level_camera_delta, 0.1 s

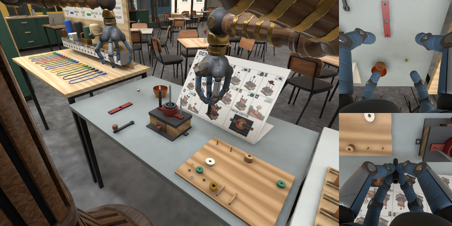R 164 347 673, 0 100 0, -5 0 100, 8, tips 0 -14 179, 14 0 179, 0 14 179, -14 0 179. L -294 295 1035, 0 100 0, -100 0 -5, 115, tips 0 67 179, 67 0 179, 0 -67 179, -67 0 179. Base. Camera 1343, 0 52 85, 100 0 0

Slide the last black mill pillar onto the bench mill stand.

R465472527500500501492t500511494i486500492m500484491r515500491 L500500500500500500501t500500500i500500500m500500500r500500500 B500500500
